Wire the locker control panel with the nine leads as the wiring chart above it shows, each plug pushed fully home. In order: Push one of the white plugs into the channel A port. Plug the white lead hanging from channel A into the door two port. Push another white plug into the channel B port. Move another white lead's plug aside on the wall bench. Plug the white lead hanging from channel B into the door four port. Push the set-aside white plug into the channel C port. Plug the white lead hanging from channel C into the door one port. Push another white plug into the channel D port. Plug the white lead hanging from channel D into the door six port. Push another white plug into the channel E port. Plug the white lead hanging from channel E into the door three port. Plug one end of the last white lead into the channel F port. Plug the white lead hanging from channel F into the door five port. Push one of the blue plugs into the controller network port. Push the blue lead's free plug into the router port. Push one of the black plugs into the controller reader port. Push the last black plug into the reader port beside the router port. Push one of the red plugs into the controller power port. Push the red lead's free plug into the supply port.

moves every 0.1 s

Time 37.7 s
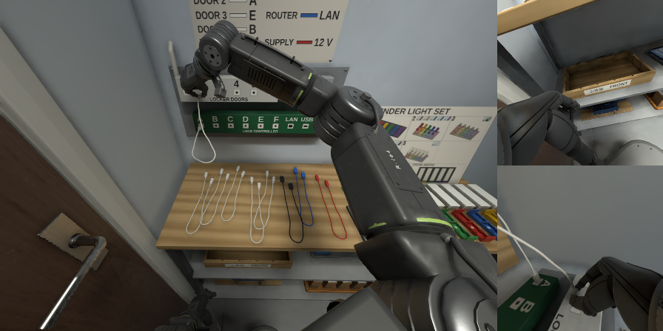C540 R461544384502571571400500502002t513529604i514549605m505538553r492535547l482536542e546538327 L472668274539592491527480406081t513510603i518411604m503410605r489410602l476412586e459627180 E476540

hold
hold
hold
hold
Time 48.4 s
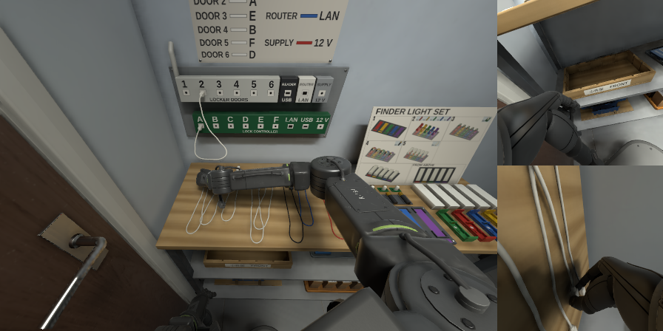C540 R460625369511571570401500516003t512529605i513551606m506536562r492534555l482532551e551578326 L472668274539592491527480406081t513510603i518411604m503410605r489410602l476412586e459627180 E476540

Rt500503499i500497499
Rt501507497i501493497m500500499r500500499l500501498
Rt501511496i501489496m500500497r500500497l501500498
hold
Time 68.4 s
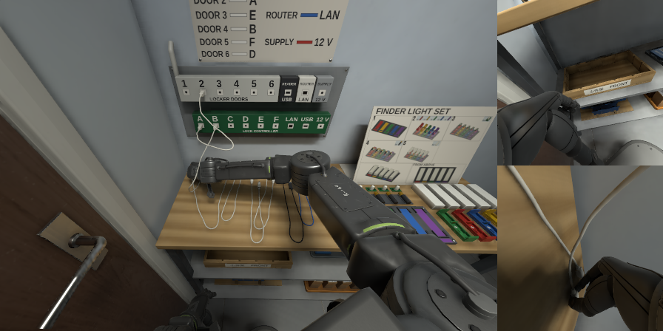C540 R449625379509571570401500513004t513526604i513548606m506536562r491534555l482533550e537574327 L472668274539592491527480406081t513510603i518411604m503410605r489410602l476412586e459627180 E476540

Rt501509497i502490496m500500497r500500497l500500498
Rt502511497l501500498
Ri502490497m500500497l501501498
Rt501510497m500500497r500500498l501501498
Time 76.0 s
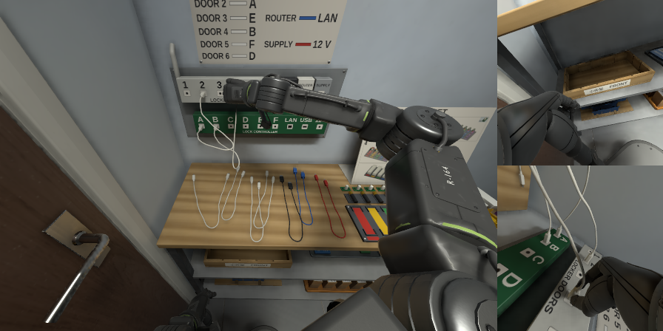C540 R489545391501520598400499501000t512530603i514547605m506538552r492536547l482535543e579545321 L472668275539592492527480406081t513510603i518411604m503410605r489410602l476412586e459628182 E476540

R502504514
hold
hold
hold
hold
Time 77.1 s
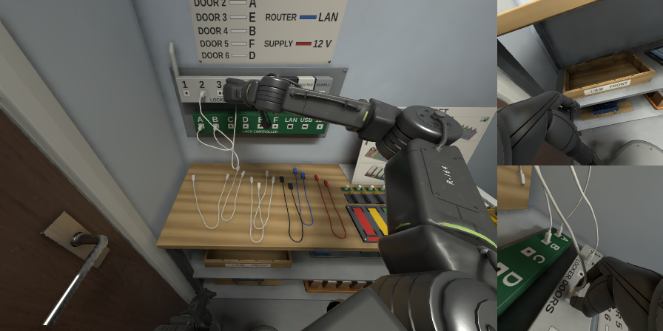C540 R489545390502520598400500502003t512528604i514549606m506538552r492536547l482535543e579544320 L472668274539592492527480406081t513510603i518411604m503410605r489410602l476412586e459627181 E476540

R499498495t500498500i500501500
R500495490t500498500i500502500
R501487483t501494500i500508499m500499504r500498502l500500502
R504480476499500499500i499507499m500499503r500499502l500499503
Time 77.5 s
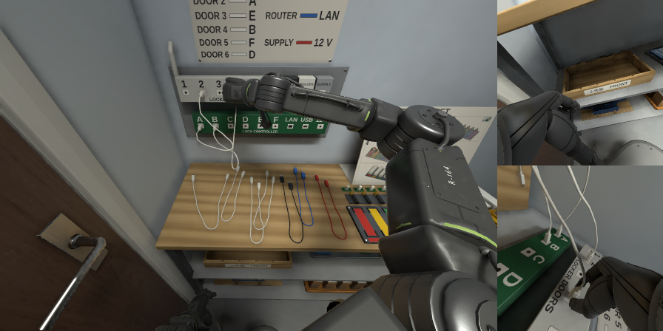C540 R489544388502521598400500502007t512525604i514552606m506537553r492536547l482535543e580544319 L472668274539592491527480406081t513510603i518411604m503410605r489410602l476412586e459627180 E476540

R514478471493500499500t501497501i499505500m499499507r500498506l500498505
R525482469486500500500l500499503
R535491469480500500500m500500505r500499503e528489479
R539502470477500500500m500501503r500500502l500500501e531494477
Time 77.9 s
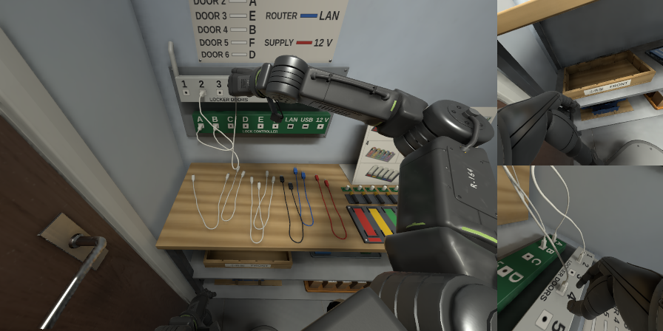C540 R495539379502531595400500502013t512522605i513557606m505536560r492534553l482533547e586540315 L472668274539592491527480406081t513510603i518411604m503410605r489410602l476412586e459627180 E476540

R534522475479498500500m500500502r500500502l500500501
R524542482482496499500m500500502r500500503l501500503
R514557490486494499500m500500501
R507565494489494499500
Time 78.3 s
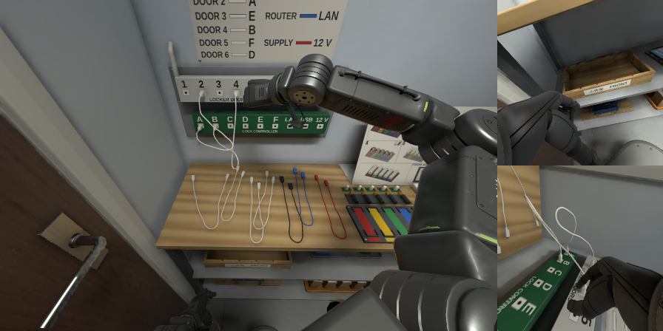C540 R504550372499550586400501498012t512522605i513557606m505536562r492534555l482533550e594543309 L472668274539592491527480406081t513510603i518411604m503410605r489410602l476412586e459627181 E476540

R504567496491494499500
R503568496492494499500
R502568497492494499500
R502568497493494499500e504516498
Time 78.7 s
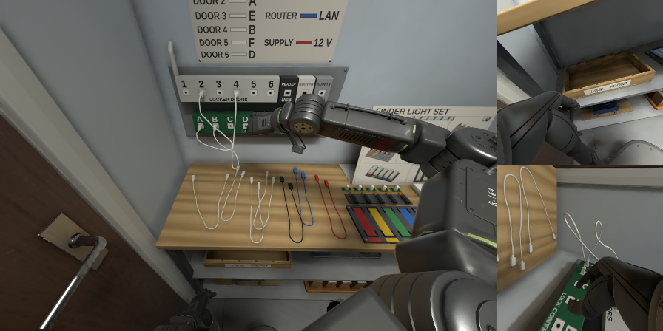C540 R505572371494558581400501492012t512522605i513557606m505536562r492534556l482533550e597550307 L472668274539592491527480406081t513510603i518411604m503410605r489410602l476412586e459627181 E476540

R502568497493494499500e502512499
R502568497493494499500
R502568497493494499500
R500567497493493499500
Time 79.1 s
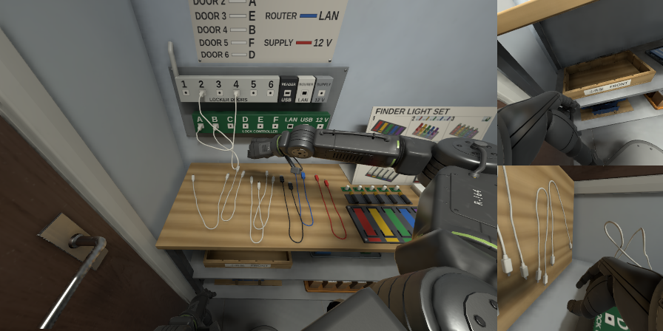C540 R506595371489564576401501485012t512522605i513557606m505536562r492534556l482533550e597555308 L472668274539592491527480406081t513510603i518411604m503410605r489410602l476412586e459627180 E476540

R493564498493494500500
R482558499493494500500
R464543499
R448526500
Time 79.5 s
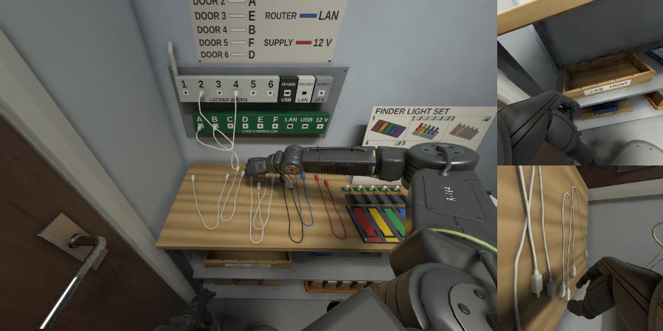C540 R501615371485570570402500478012t512522605i513557606m505536562r492534556l482533550e591559313 L472668274539592491527480406081t513510603i518411604m503410605r489410602l476412586e458627180 E476540

R436512500
R431504501
R430501501500500500500
R430500502
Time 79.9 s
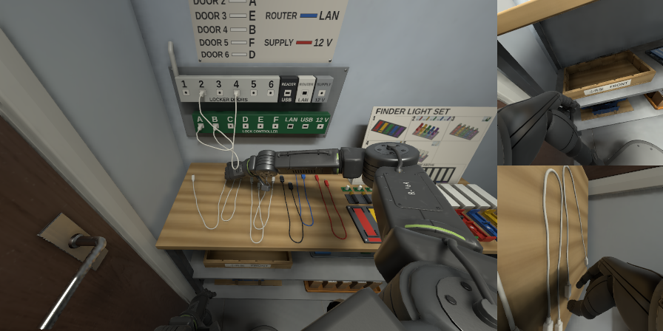C540 R480619372484571569403500478012t512522605i513557606m505536562r492534556l482533550e576565322 L472668274539592491527480406081t513510603i518411604m503410605r489410602l476412586e459627180 E476540

R430500502
R430499502
R430499501e434507511
R433499501e437504506
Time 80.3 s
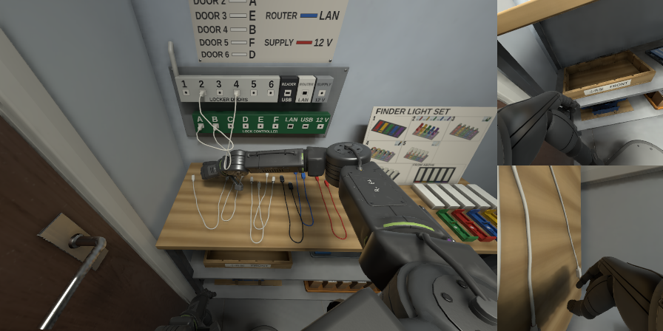C540 R458619373484571568403500477012t512522605i513557606m505536562r492534556l482533550e556568327 L472668274539592491527480406081t513510603i518411604m503410605r489410602l476412586e459627180 E476540

R444498500e445502503
R457498500e457502500
R473498500e473501499
R485498500
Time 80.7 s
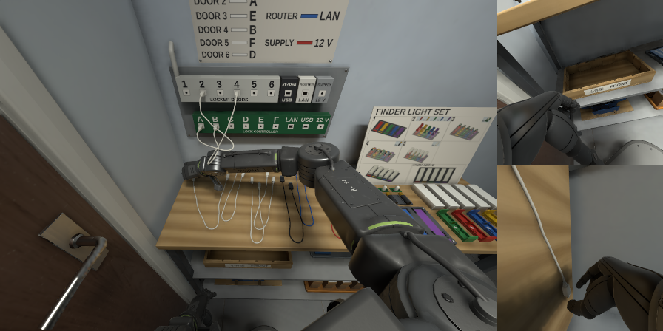C540 R443620373484571568403500477012t512522605i513557606m505536562r492534556l482533550e541569328 L473668274539592491527480406081t513510603i518411604m503410605r489410602l476412586e459627180 E476540

R493498499
R497498499
hold
hold
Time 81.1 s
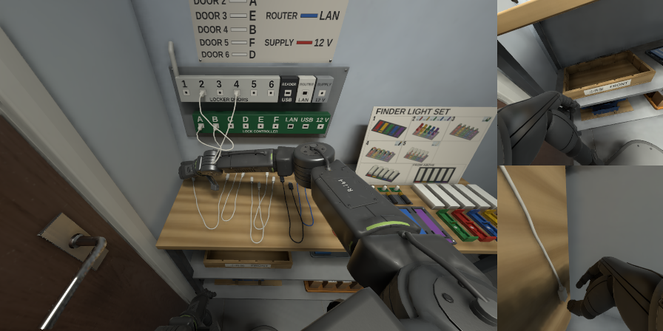C540 R441619373484571569403500478012t512522605i513557606m505536562r492534556l482533550e539569328 L472668274539592491527480406081t513510603i518411604m503410605r489410602l476412586e459627180 E476540

hold
R499506500
R499513501500499500500
R499517502
R500515501
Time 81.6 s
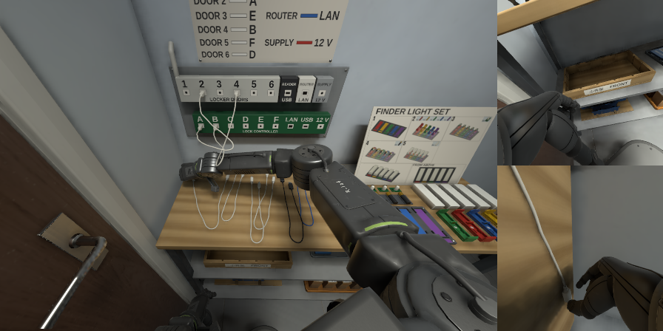C540 R441623374484571569403500477012t512522605i513557606m505536562r492534556l482533550e538571328 L472668274539592491527480406081t513510603i518411604m503410605r489410602l476412586e459627180 E476540

R500510500
hold
hold
hold
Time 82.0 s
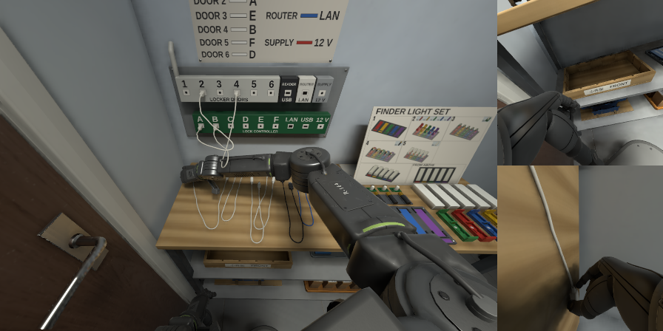C540 R440625374484571569403500477012t512522605i513557606m505536562r492534556l482533550e537572327 L472668274539592491527480406081t513510603i518411604m503410605r489410602l476412586e459627180 E476540

Rt500503500i500496500
Rt500506500i500494500
Ri500494500
Rt500505500i500493500
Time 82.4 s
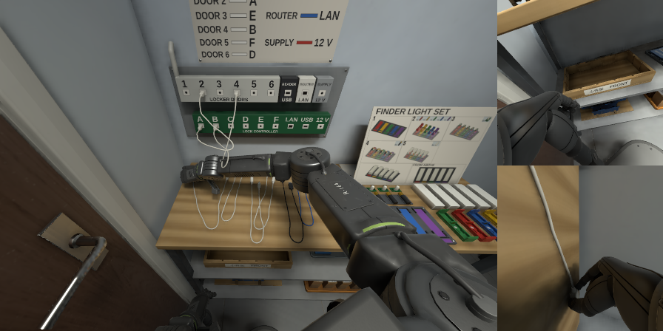C540 R440625374484571569403500477006t513526605i513552606m505536562r492534556l482533550e537572327 L472668274539592491527480406081t513510603i518411604m503410605r489410602l476412586e459627180 E476540

Rt500505500i501493500
Rt500505500i501493500
R500499499t500504499i501495498r500500499
Rt501509497i502491496m500500498r500500498l500500498
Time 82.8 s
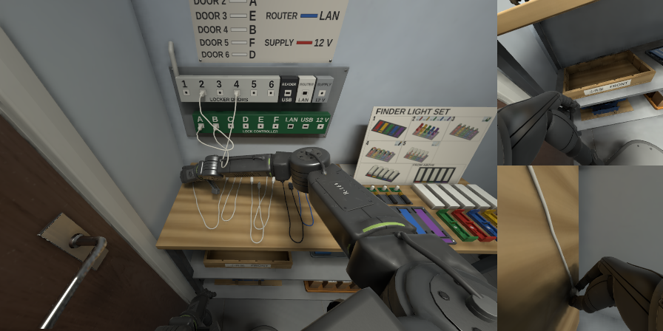C540 R440625374484571569403500477002t512528605i513549607m505536562r492534556l482533550e537572327 L472668274539592491527480406081t513510603i518411604m503410605r489410602l476412586e459627180 E476540

Rt501512496i502488495m500500497r500500497
Ri502489496
Rt502513496i502488496m500500497r500500498l500500498
Rm500500497r500500498
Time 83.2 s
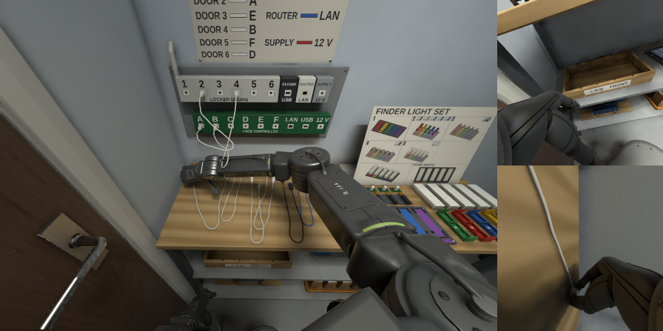C540 R440625374484571569403500477001t512529605i514548606m505537559r492534553l482533548e537572327 L472668274539592491527480406081t513510603i518411604m503410605r489410602l476412586e459627180 E476540

Rr500500498l500500498
Rm500500497r500500498l500500498
hold
R501492498t502512496m500500498r500500498l500501498
R503479495m500500498r499500498
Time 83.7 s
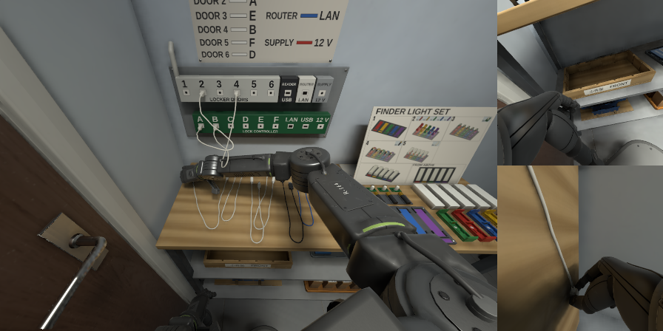C540 R440625374484571569403500477001t513529605i515548606m505537555r492534550l482534545e537572327 L472668274539592491527480406081t513510603i518411604m503410605r489410602l476412586e459627180 E476540

R515472495500501500500
R534474497500504500500
R552481501500506500500i501487495m500501499r500501499l500501499
R563487504500508500500
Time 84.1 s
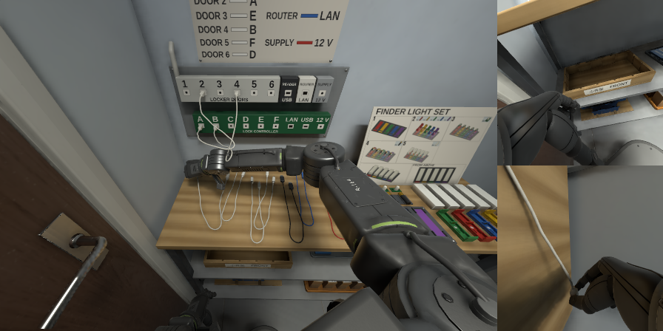C540 R449617373486571569402500480001t513529605i515549606m505537554r491534549l482535544e547569328 L473668274539592491527480406081t513510603i518411604m503410605r489410602l476412586e459627180 E476540

R567491505500508500500
R568492505500509500500e557494490
R568493505500508500500t503512496i501488496r500501499l500500499e555492487
R568493504500509500500e553491484
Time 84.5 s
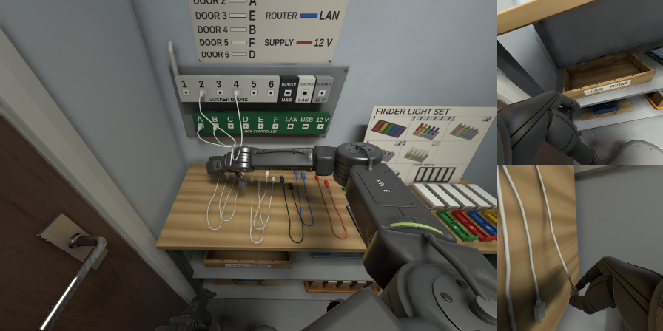C540 R470614375492571570401500489002t513529605i514548606m505538553r492535548l482535543e566567325 L472668274539592491527480406081t513510603i518411604m503410605r489410602l476412586e459627180 E476540

R568493504500508500500
R567492504500509499500
R563484505500508499500
R554471506500507499500
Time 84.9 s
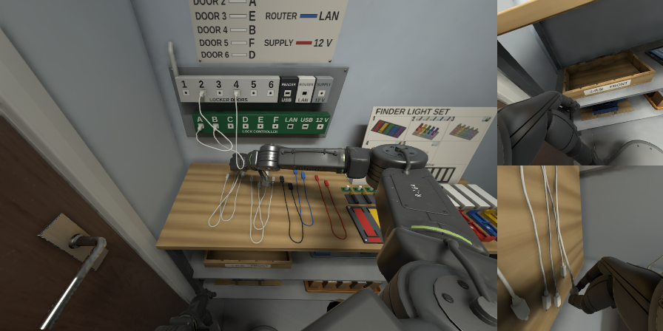C540 R492612377498570571400500498001t515529605i513549606m505538553r492536547l481535542e582564318 L472668274539592491527480406081t513510603i518411604m503410605r489410602l476412586e459627180 E476540

R540456506500505500500
R524444506t500511496i502487495r500501500
R511436505
R503432504
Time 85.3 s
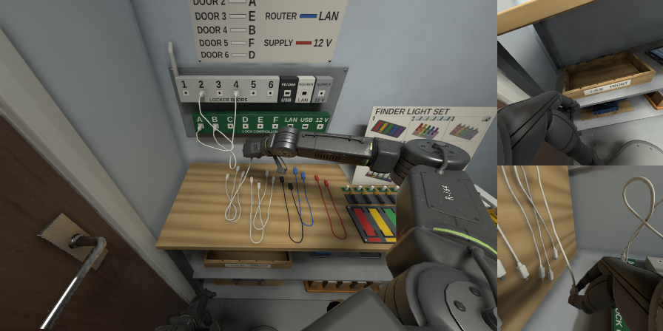C540 R502596379501570571400500502002t514529605i513548606m505538553r492536547l481535542e590558314 L472668274539592491527480406081t513510603i518411604m503410605r489410602l476412586e458627180 E476540

R493434504
R480440504e482477511
R464455504e469478518
R450472504
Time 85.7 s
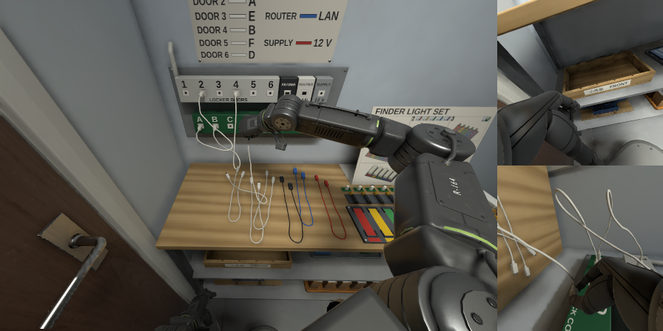C540 R497577381501571571400500502002t514529605i513548606m505538553r492536547l481535542e585551317 L472668274539592491527480406081t513510603i518411604m503410605r489410602l476412586e458627181 E476540

R449487504
R457496506
R472500506
R484501504t499512497i502488496
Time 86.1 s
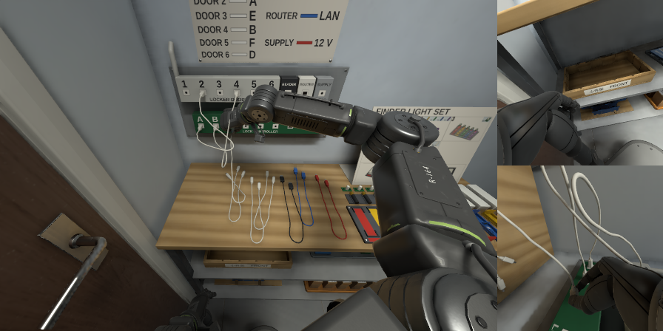C540 R484574383502571571400500502002t514529605i513548606m505538553r492536547l481535542e573548323 L472668274539592491527480406081t513510603i518411604m503410605r489410602l476412586e459627180 E476540

R492500502
hold
hold
hold
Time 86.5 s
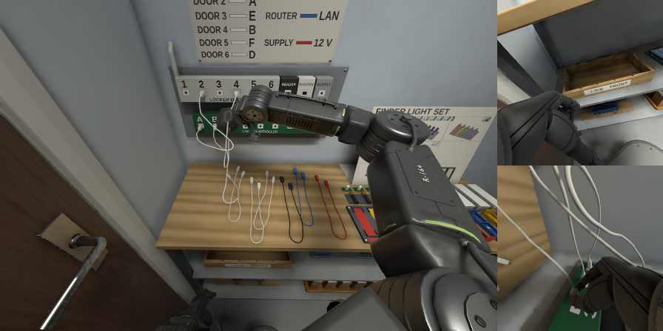C540 R481574384502570571400500502002t512529605i513548606m505538553r492536547l481535542e571548324 L472668274539592491527480406081t513510603i518411604m503410605r489410602l476412586e459627180 E476540

hold
hold
hold
hold
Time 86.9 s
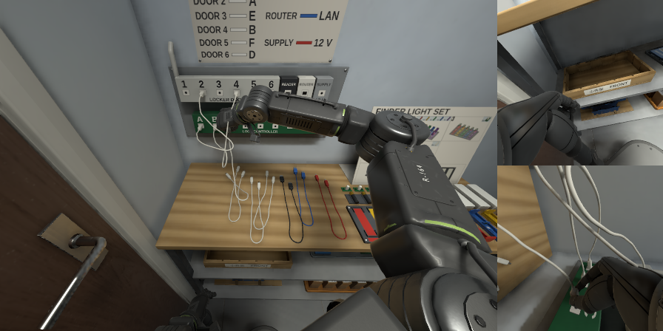C540 R481574384501570571400500502002t512529605i513548606m505538553r492536547l481535542e571548324 L472668274539592491527480406081t513510603i518411604m503410605r489410602l476412586e459627180 E476540

hold
Rt502512496
hold
hold
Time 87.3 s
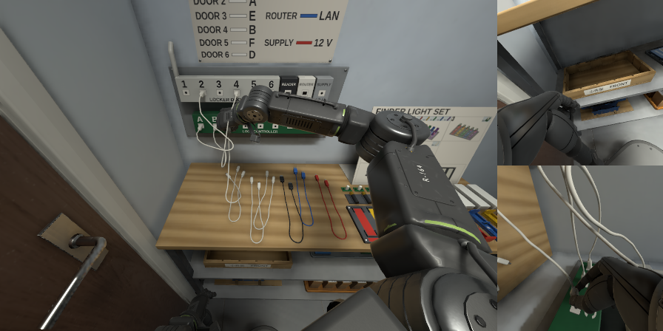C540 R481574384501570571400500502002t512529605i513549606m505538553r492536547l481535542e571548324 L472668274539592491527480406081t513510603i518411604m503410605r489410602l476412586e459627180 E476540

R499499502
R499500504
R499500507
R499500507501500500500
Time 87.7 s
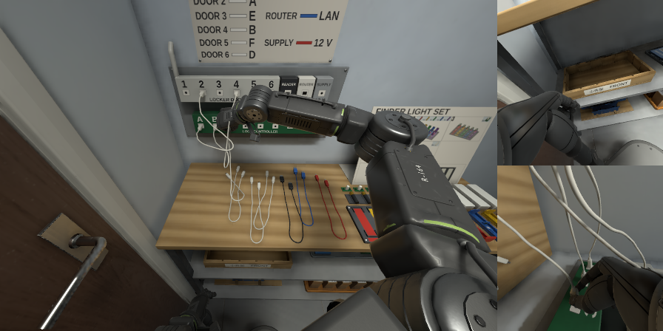C540 R481575385502571571400500502002t513529605i513549606m505538553r492536547l481535542e571548324 L472668274539592491527480406081t513510603i518411604m503410605r489410602l476412586e459627180 E476540

R500500505508500500500
R500500502516500499500
R500501500522500499500
R500502499525500499500
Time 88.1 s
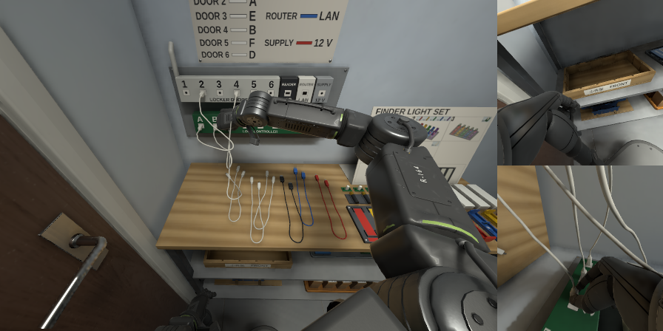C540 R481574387502561579400500502000t513530604i513547606m505538553r492536547l481535542e572550324 L472668274539592491527480406081t513510603i518411604m503410605r489410602l476412586e459627181 E476540

R500502499526500500500
R500502498526500500500
R500502499526500500500
R500502499525500500500
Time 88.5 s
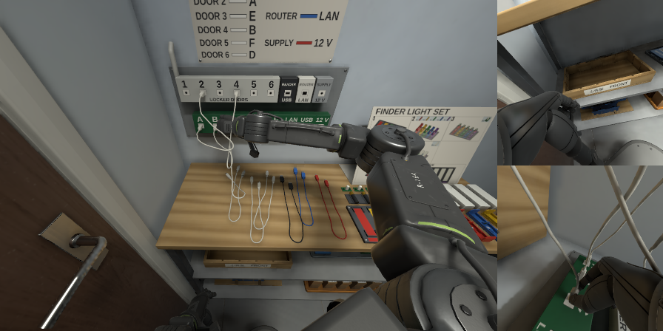C540 R481575387502536593400500502000t514530604i513547606m505538553r492536547l481535542e574556323 L472668274539592491527480406081t513510603i518411604m503410605r489410602l476412586e459627181 E476540

R500501499518500500500
hold
hold
R500499500502500500500
